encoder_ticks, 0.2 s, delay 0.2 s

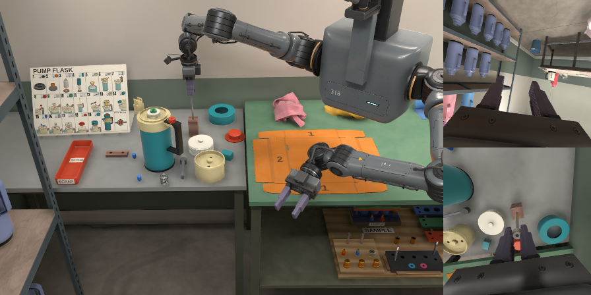R joints 120 23 92 107 68 22 8, 189 -665 956, 0 0 -100, -79 -61 0, 16. L joints 71 28 -98 117 -9 -89 106, 537 20 924, 92 0 -39, 0 100 0, 49. Torso joints 336. Base. Camera 1463 543 1876, -63 -52 -57, -62 78 -3
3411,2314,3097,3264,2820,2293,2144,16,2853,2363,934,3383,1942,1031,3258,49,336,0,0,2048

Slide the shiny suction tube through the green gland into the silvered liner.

3423,2307,3079,3263,2830,2309,2146,10,2853,2362,934,3383,1942,1031,3258,49,336,0,0,2048
